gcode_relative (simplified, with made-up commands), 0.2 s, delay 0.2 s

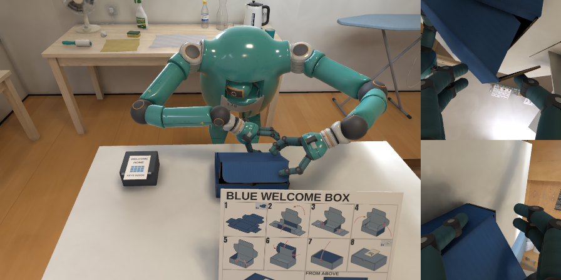R 445 72 90, 8 82 -56, 0 57 82, 65, tips 0 -42 146, 12 40 146, -12 40 147. L 579 65 152, 0 -82 -57, 97 14 -20, 65, tips 0 42 146, 12 -39 146, -12 -41 146. Base. Camera 1168 -171 734, -77 2 -64, 2 100 1

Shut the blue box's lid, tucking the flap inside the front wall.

T1 G91 G1 X0.0 Y0.0 Z0.0 A0.0 B0.0 C0.0 S63.8
T2 G91 G1 X-10.3 Y0.9 Z-11.4 A0.2 B-0.8 C-0.7 S52.0
T2 M100 (thumb) 0.0 -1.3 -0.5
